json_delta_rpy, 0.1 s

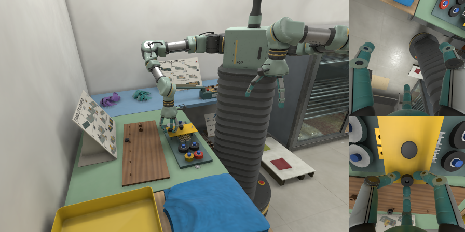R 392 -349 85, 0 0 -100, 97 23 0, 34, tips 0 -25 146, 21 12 146, -22 12 146. L 435 122 361, 0 0 -100, 0 -100 0, 142, tips 0 82 147, 71 -41 147, -71 -41 147. Base. Camera 1268 94 674, -80 -38 -46, -41 91 -4

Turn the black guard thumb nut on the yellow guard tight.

{"right": {"position": {"x": -0.1, "y": -0.6, "z": -0.8}}}
